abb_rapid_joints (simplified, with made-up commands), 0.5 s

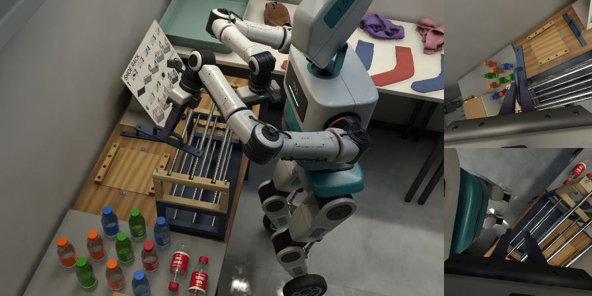R joints 106 8 -76 111 -69 99 6, 278 24 1078, 0 0 -100, 98 19 0, 38. L joints 110 13 -86 81 -99 100 24, 563 61 1130, 42 15 -89, -57 -72 -39, 12. Torso joints 366. Base. Camera 622 1052 2174, -15 -65 -75, -98 18 4
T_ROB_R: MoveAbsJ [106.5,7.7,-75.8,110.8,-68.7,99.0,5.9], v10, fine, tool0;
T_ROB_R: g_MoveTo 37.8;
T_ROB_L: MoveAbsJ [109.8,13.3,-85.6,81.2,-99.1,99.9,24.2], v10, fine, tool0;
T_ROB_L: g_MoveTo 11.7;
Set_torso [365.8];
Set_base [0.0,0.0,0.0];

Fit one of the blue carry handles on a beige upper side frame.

T_ROB_R: MoveAbsJ [106.4,7.8,-75.7,110.9,-68.8,98.9,5.9], v150, fine, tool0;
T_ROB_L: MoveAbsJ [109.8,13.0,-85.7,80.8,-99.2,99.9,24.1], v300, fine, tool0;
T_ROB_L: g_MoveTo 0.0;
Set_base [0.0,0.0,13.5];
